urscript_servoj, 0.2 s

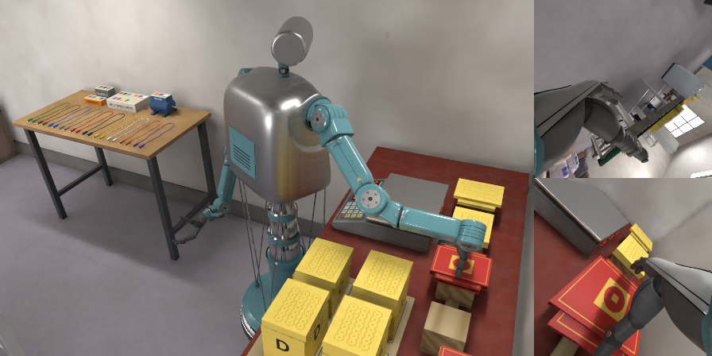R joints -15 52 57 54 80 -89 -91, 210 -688 924, 3 -2 -100, 88 47 2, 96, tips 15 -36 106, 21 130 107, 4 130 108. L joints -10 12 -123 27 112 -49 14, -379 236 740, -92 2 39, 39 1 92, 96, tips 15 12 123, 21 -106 124, 4 -106 125. Torso joints 400. Base. Camera -810 -1246 1933, 43 72 -54, 83 -55 -7
servoj([-0.2559, 0.8990, 0.9930, 0.9350, 1.4028, -1.5566, -1.5818]) # right
rq_move(0) # right
set_thumb([0.015, -0.036, 0.106]) # right
set_index([0.021, 0.130, 0.107]) # right
set_middle([0.004, 0.130, 0.108]) # right
servoj([-0.1703, 0.2098, -2.1417, 0.4788, 1.9582, -0.8545, 0.2429]) # left
rq_move(0) # left
set_thumb([0.015, 0.012, 0.123]) # left
set_index([0.021, -0.106, 0.124]) # left
set_middle([0.004, -0.106, 0.125]) # left
set_torso([0.400])
set_base([0.000, 0.000, 0.0000])

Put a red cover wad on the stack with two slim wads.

servoj([-0.2266, 0.8974, 0.9617, 0.8951, 1.3951, -1.5332, -1.6120]) # right
set_thumb([0.015, -0.037, 0.106]) # right
servoj([-0.1708, 0.2092, -2.1418, 0.4777, 1.9580, -0.8544, 0.2425]) # left
set_base([0.000, 0.000, -0.0001])
